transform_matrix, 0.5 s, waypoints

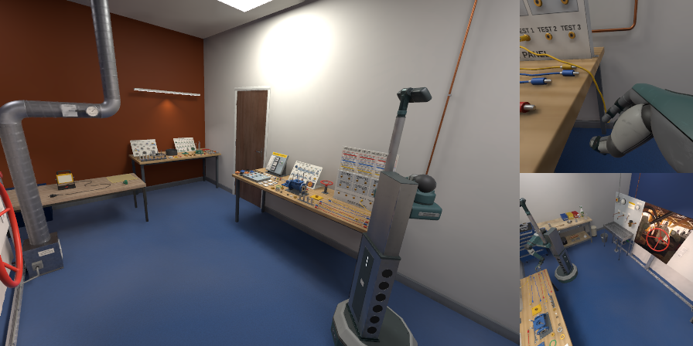R 149 444 745, -36 59 -72, 85 52 0, 17, tips 15 25 125, 15 70 126, 7 43 74. Base. Camera -861 -1255 1711, -3 96 -28, 100 5 5
matrix: -0.376 0.854 -0.360 0.149 0.614 0.521 0.593 0.444 0.694 0.002 -0.720 0.745; gripper: 0.017; thumb: 0.015 0.025 0.125; index: 0.015 0.070 0.126; middle: 0.007 0.043 0.074
base: 0.000 0.000 0.000

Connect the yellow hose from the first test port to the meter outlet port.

matrix: -0.376 0.854 -0.360 0.149 0.614 0.521 0.593 0.444 0.694 0.002 -0.720 0.734
